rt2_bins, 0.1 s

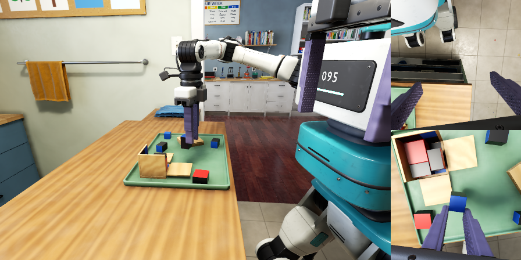R 447 -171 109, 0 0 -100, -48 -88 0, 27. L 262 172 269, 0 0 -100, 0 100 0, 128. Base. Camera 493 442 350, -9 -94 -33, -100 10 -1

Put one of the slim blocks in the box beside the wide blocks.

0 135 131 133 128 128 141 209 128 128 128 128 128 128 0 128 128 128
